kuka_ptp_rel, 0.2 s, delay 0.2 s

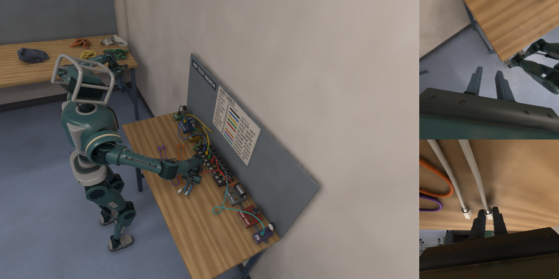R joints 89 47 -123 77 93 -89 -7, 415 -411 27, -43 -32 -84, 59 -81 1, 16. L joints 106 102 -82 121 -73 97 155, 312 415 283, 19 -22 -96, -73 -68 1, 27. Torso joints 463. Base. Camera -53 -1132 1344, 44 56 -70, 85 -51 13

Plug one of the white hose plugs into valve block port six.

R: PTP_REL {A1 7.59, A2 5.94, A3 -0.32, A4 8.11, A5 -0.44, A6 2.48, A7 5.19}
R: GRIP(0.0)
L: PTP_REL {A1 0.37, A2 -0.52, A3 0.64, A4 -0.51, A5 0.44, A6 0.91, A7 0.29}
SET_torso({t1 -5.6})
